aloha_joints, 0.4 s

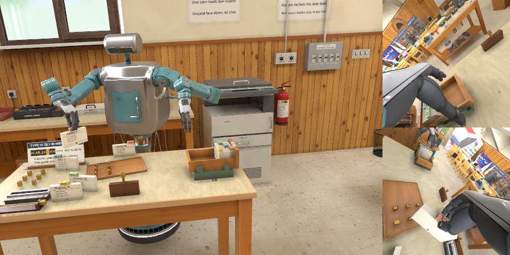R joints 72 5 -35 67 62 -91 -32, 572 -20 257, 0 0 -100, 30 96 0, 13, tips 15 33 124, 21 60 125, 4 61 125. L joints -29 62 47 136 49 -90 51, 345 470 219, 0 0 -100, -85 -52 0, 96, tips 15 12 123, 21 -106 124, 4 -106 125. Torso joints 346. Base. Camera 1596 976 631, -89 -34 -30, -34 94 -5
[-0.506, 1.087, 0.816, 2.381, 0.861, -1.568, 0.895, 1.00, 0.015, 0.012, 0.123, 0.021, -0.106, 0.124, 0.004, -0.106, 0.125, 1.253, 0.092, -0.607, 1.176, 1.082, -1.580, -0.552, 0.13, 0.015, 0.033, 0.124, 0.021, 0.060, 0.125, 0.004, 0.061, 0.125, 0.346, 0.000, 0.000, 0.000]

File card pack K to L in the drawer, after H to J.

[-0.508, 1.081, 0.819, 2.378, 0.861, -1.565, 0.887, 1.00, 0.015, 0.012, 0.123, 0.021, -0.106, 0.124, 0.004, -0.106, 0.125, 1.254, 0.089, -0.608, 1.177, 1.080, -1.580, -0.547, 0.00, 0.016, 0.052, 0.117, 0.020, 0.048, 0.121, 0.004, 0.054, 0.122, 0.346, 0.001, 0.021, 0.063]
